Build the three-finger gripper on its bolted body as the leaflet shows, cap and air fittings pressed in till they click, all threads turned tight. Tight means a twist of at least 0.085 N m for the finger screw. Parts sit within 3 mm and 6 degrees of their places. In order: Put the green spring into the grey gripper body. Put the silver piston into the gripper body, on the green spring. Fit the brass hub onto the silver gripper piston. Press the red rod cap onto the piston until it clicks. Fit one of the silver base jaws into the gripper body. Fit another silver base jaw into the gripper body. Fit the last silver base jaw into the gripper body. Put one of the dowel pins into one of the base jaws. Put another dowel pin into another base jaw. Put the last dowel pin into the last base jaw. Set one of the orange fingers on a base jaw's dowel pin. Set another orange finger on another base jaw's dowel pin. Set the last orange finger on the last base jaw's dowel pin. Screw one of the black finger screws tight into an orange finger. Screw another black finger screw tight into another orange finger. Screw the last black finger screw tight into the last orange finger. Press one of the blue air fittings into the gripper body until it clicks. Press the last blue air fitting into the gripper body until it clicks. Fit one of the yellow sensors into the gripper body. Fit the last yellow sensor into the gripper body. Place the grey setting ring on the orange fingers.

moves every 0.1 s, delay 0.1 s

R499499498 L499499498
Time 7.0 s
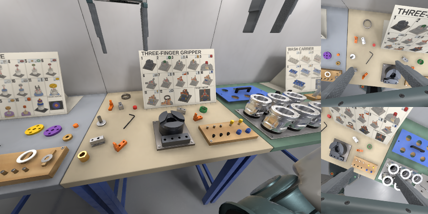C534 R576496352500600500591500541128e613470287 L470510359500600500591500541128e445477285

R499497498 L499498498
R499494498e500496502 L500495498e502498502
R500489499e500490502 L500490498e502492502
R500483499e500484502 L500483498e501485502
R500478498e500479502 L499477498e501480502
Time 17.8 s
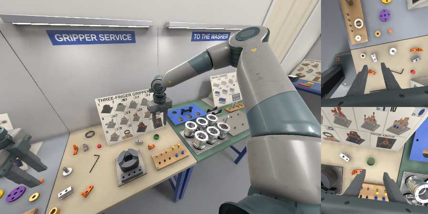C534 R498616373501600500591499541054e571508355 L394602295501600501461500592040e345516227

R491536503e491536515 L499507497
R495521502e496524509
Re498511504
hold
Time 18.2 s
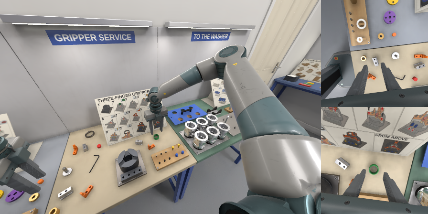C534 R493630374500600500591500541054e566520360 L392607294500600501456499590040e343519226

hold
hold
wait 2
L502499499
hold
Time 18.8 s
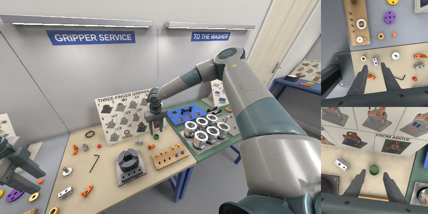C534 R493631375500600500591500541054e566521361 L392607294500600501456499590040e344519226

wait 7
R502499498
hold
hold
hold
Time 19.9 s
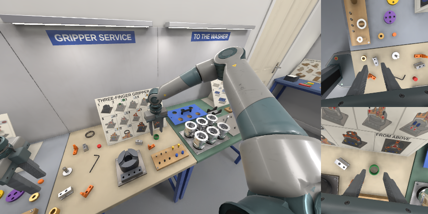C534 R493631374500600500591500541054e566521361 L392607294500600501456499590040e344519226

hold
R509493492500499500500
R517486484
R526474475
R531466470
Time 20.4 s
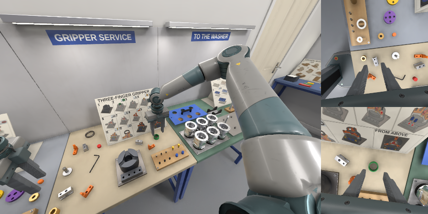C534 R497628371500600500591500542054e569519360 L392607294500600501456500590040e344519226

R533459468
R534457467e543479479
R534456467
R534457467
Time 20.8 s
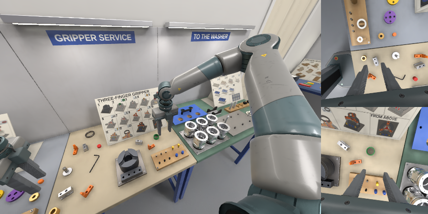C534 R507615361500600501591500542054e582511354 L392607294500600501456499590040e344519226

R533456468
R533456467
R534457467
R534458466
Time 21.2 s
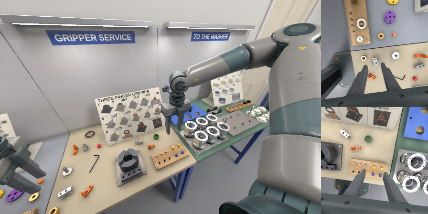C534 R518601351499600501591500542054e597505344 L392607294500600501456499590040e343519226

R533463467e540498473
R531468470
R526479475
R520487480
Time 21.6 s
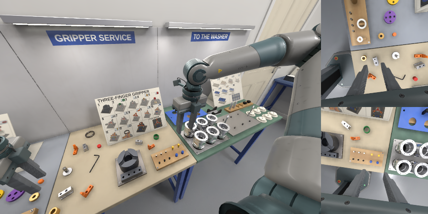C534 R529589340499600501591500542054e611503334 L392607294500600501456499590040e343519226

R512495487
hold
R502499498
hold
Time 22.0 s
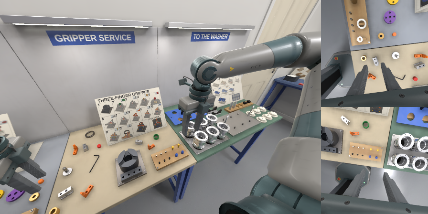C534 R533587336500600500591500542054e616505331 L392607294500600501456499590040e343519227

hold
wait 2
R501499499
R502499500500501501500
R503498501
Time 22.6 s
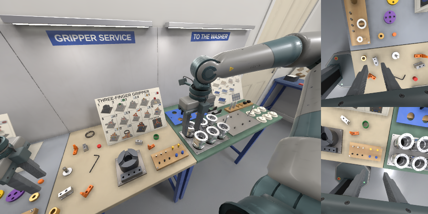C534 R533587336500600500591500542054e616504331 L392607294500600501456499590040e343519226

R505498502501502501500
R507498502501503500500e504499495
R508498502501504500500e506498493
R509497503501504500500e508499492
